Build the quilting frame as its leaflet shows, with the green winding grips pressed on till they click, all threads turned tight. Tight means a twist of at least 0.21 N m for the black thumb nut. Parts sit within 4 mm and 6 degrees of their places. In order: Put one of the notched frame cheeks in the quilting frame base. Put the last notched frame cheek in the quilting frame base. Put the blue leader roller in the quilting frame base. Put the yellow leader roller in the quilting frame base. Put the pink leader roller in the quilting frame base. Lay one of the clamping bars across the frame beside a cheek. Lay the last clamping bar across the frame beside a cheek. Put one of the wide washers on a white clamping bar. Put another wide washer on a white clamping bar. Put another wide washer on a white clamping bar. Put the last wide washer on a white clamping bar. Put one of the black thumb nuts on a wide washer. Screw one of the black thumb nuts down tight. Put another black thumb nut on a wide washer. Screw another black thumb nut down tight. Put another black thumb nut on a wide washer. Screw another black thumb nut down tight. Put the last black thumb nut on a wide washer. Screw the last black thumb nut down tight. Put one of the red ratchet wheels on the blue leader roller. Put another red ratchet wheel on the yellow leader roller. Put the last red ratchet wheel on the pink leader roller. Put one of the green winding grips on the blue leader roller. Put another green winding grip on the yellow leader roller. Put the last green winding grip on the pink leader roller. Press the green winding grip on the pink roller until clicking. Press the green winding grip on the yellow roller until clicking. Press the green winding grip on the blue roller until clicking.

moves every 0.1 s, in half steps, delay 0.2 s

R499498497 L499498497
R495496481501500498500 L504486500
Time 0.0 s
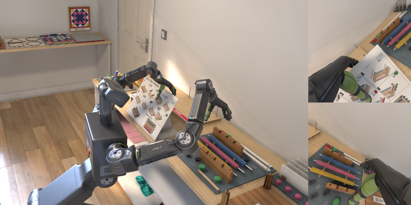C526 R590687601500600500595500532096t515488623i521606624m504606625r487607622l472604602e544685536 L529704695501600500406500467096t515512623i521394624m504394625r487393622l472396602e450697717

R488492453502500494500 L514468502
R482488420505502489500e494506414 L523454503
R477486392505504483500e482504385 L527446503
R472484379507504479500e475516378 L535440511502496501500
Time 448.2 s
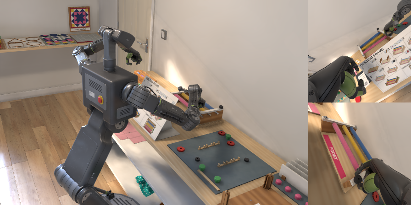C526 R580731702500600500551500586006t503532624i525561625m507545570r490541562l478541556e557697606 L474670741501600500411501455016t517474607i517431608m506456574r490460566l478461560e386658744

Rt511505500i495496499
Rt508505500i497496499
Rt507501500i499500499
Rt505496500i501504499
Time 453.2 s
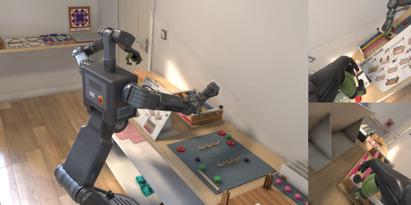C526 R581730702500600499437500578052t515515625i524580626m506583625r490540566l479539560e556683624 L474670740501600500411501455016t517474607i517431608m506456574r490460566l478461560e386658744

Rt500502500i500496500m500495500
Rt500502499i500497499m500498499r500500499
Rt500507499i500496499m500496499r500501498l500501498
Rt500501500i500499500m500499500r500501500l500500499
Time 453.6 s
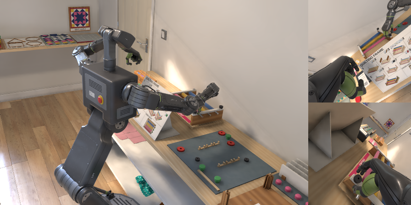C526 R581731702500600500437500578039t515520625i524573626m506574625r490540566l479539560e556684625 L474670741501600500411501455016t517474607i517431608m506456574r490460566l478461560e386658744

Rt500504500i500497500m500498500r500500499
Rt500497500i500501500m500501500r500500501l500500501
Rt500498500m500501500l500500501
Ri500502500
hold
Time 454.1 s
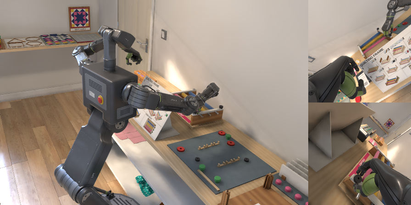C526 R581731702500600500437500578034t515523624i524571625m506572625r490540566l479539559e556684625 L474670741501600500411501455016t517474607i517431608m506456574r490460566l478461560e386658744

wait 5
R499498496
hold
hold
R499498496t500504500i500496500m500496500
hold
Rt500504500i500496500m500496500
Rt500504500i500496500m500496500
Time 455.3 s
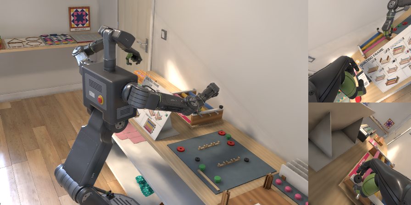C526 R581731702500600500437500578032t515523624i524570625m506571625r490541566l478539560e556684624 L474670741501600500411501455016t517474607i517431608m506456574r490460566l478461560e386658744

Ri500496500m500496500
Rt500503500i500496500m500496500
Rt500503500i500501500m500496500
Rt500499500m500495500
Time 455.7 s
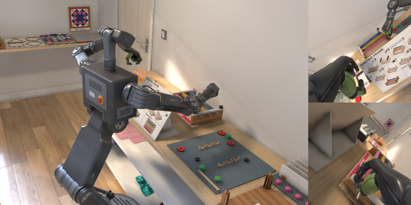C526 R580731702500600500437500578023t515528624i524566625m506565625r490541566l478539560e556684624 L474670741501600500411501455016t517474607i517431608m506456574r490460566l478461560e386658744

Rt500505499i499496499m500498499
Rt501517495i499490498m500493497r500500497l500500498
Rt501518494m500493496l501500497
Rt502519494i499490497m500492496
Rt502520494i499489497m500491496r500500497l501501497
Rt502521493i498488496m500490496
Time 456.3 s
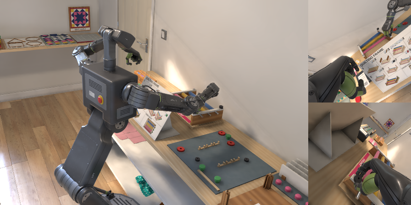C526 R581731702500600500437500578019t515530624i524565625m506564625r490541563l479539557e556684624 L474670741501600500411501455016t517474607i517431608m506456574r490460566l478461560e386658744

Rr500500497l500500498
Rt503522492i498488496m499489496r500500497l500500498
Rl500500498
R499498496500508500500t503524491i498487496r500501497l500501498
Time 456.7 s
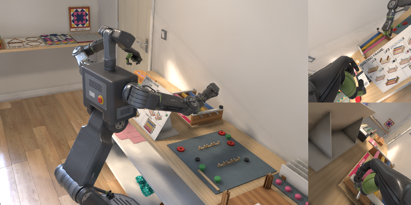C526 R581731702500600500437500578019t515530624i524564625m506563625r490540560l479540554e556684624 L474670741501600500411501455016t517474607i517431608m506456574r490460566l478461560e386658744

R499498496500524500500m500489495l500501498
R499498496500534500500t503525491
R499498496501538499500t505527489i498485495m500487494r499501499
R499498496501540499500t507528489m499486494r499501499l500501499
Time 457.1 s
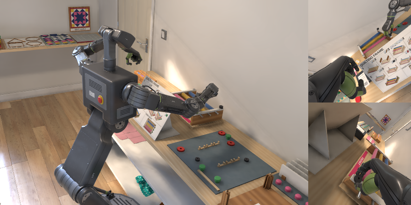C526 R580731702500600499449500586018t513530624i524564625m506564625r491541557l479541552e557687619 L474670740501600500411501455016t517474607i517431608m506456574r490460566l478461560e386658744

R500498497500540500500m499485493
R500498497501540501500t511528489r500501499e507510469
R502498496501540501500
R502498496500534500500t513529488
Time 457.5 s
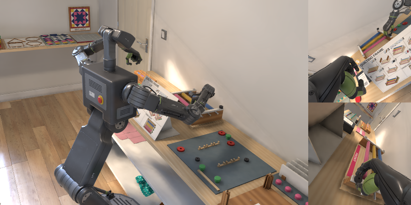C526 R580731702500600500476500597018t509531623i524562625m507564625r490542556l478542551e558691611 L474670740501600500411501455016t517474607i517431608m506456574r490460566l478461560e386658744

R500498497500524500500
R500498497500516500500
R500498497500514500500t514529488m498484493
R502498496500514500500
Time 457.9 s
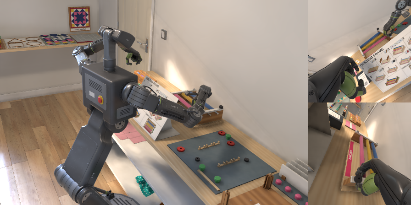C526 R580731702499600500494500600018t510531623i525562625m507564625r490543556l478542551e559692608 L474670741501600500411501455016t517474607i517431608m506456574r490460566l478461560e386658744

R502496496500514500500t516529488
R500498497500514500500
R500498497500498500500
hold
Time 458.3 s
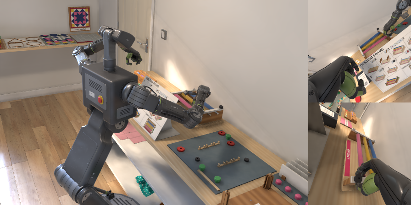C526 R580731702499600500503500600018t511531623i525563625m506564625r490543556l478542551e559693606 L474670741501600500411501455016t517474607i517431608m506456574r490460566l478461560e386658744

Rt515529488i496485495
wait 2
Rt511521492i498489496m499489495
Rt504506499i500497499m500497499
Rt500499500i500501500m500501500
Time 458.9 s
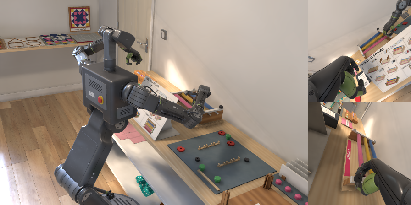C526 R580731702499600500500500600018t512531624i524564625m506564625r490543556l478542551e559693607 L474670740501600500411501455016t517474607i517431608m506456574r490460566l478461560e386658744

Rt500497500i500503500m500503500
Rt501494500i500505500m500505500
Rt503492500i500508500m500507500r500498503l500500503
Rt503494500i499505500m501504500r500498506l501498505
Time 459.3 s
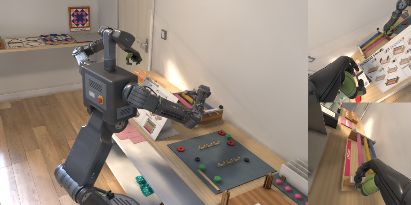C526 R580731701499600500500500600025t511527624i524567625m506567625r490543556l478542551e559693607 L474670740501600500411501455016t517474607i517431608m506456574r490460566l478461560e386658744

Rt502497500r500499505l500498503
Rt501500501r500500503l501498505
Ri500499500r500500502
Rr500500502l501499504
